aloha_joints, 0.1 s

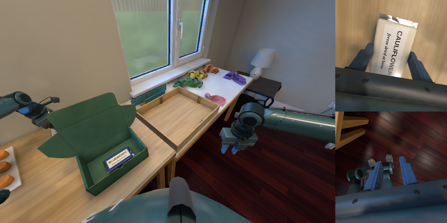R joints 83 56 -99 115 80 -79 60, 401 -233 72, 0 -1 -100, 0 -100 1, 34. L joints 65 69 -76 51 103 -71 -66, 480 587 55, 19 -19 -96, -68 -73 0, 69. Torso joints 393. Base. Camera 113 7 529, 75 6 -66, 8 -100 0
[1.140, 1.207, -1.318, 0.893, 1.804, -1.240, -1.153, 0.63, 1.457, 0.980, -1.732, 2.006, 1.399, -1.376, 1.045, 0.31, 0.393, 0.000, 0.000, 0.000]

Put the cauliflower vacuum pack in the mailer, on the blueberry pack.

[1.217, 1.288, -1.290, 1.082, 1.746, -1.325, -1.011, 0.57, 1.457, 0.981, -1.732, 2.006, 1.398, -1.375, 1.045, 0.31, 0.393, 0.000, 0.000, 0.000]
